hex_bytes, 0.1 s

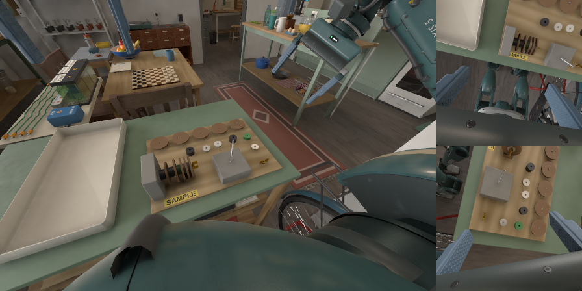R 195 173 385, -51 86 -2, -65 -38 66, 110. L -197 61 254, 0 100 0, 93 0 37, 110. Base. Head -22 46. Camera 484, 0 73 69, 100 0 0

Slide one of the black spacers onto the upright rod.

88B8628C386F850849000800800800800800800000800800800800800
